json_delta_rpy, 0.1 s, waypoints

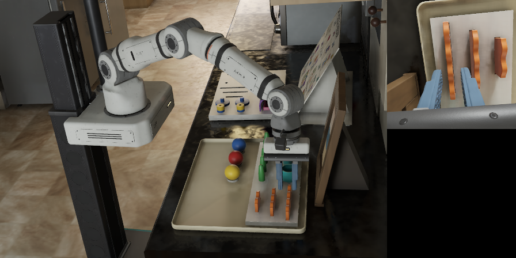R 674 -431 74, 1 -17 -98, -100 -7 1, 24. Base. Camera 871 -1664 939, -29 83 -48, 96 27 -11

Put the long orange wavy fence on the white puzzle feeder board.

{"arm": {"position": {"x": 0.8, "y": 4.1, "z": -1.3}}, "base": {"forward": -0.6, "left": 0.0, "turn_left": 0.0}}
